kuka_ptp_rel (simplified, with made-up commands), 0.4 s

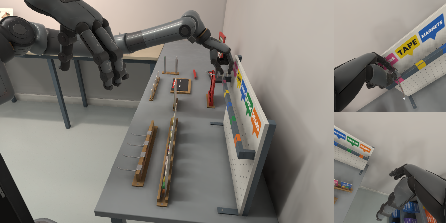R joints 96 42 -48 88 -112 102 -121, 540 22 486, 0 0 -100, 100 0 0, 96, tips 17 -13 122, 29 106 123, 6 107 125, -18 107 121. L joints 35 63 -6 68 53 -62 11, 673 603 293, 16 3 -99, -95 -27 -16, 0, tips 29 -49 119, 26 -78 125, 6 -35 77, -12 -33 68. Torso joints 751. Base. Camera 809 -277 638, -32 78 -53, 92 39 1

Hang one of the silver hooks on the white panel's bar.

L: PTP_REL {A1 -0.25, A2 -0.05, A3 0.26, A4 -0.13, A5 0.43, A6 0.43, A7 -0.79}
